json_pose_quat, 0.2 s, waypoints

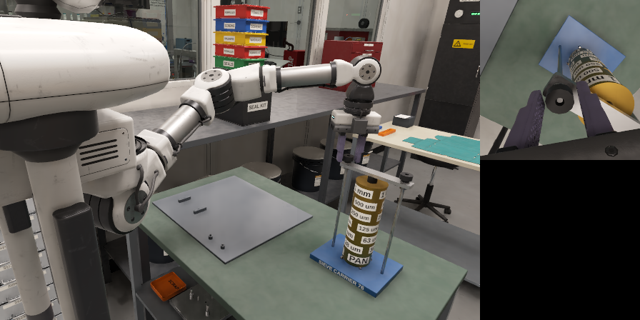R 795 -195 1144, 0 0 -100, 66 -75 0, 36. Base. Camera 8 -515 1440, 69 62 -37, 68 -73 4
{"arm": {"position": [0.795, -0.195, 1.144], "rotation": [0.001, -0.935, -0.355, -0.003], "gripper": 0.036}, "base": [0.000, 0.000, 0.000]}

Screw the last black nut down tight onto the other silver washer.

{"arm": {"gripper": 0.016}}
